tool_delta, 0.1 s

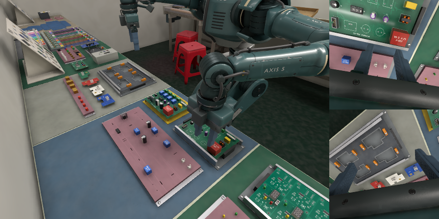R -144 249 781, 0 100 0, 29 0 -96, 110. L 100 378 334, -1 100 0, 59 0 -80, 39. Base. Camera 454, -2 63 77, 100 4 0

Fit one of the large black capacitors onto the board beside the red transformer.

R500500500 L466460498500500500500
